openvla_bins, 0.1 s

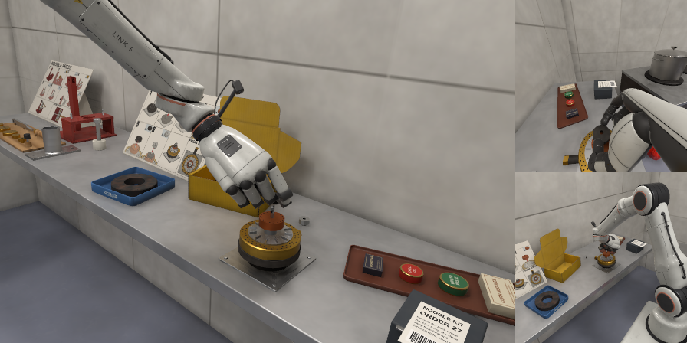R 38 59 786, 43 69 58, 51 34 -79, 19, tips 24 38 155, 25 93 157, 9 64 89, -14 61 79, -31 60 72. Camera 1285, 7 -93 -36

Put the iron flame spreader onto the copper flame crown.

127 131 129 128 128 128 7 128 128 128 128 128 128 128 128 128 128 128 128 128 128 128
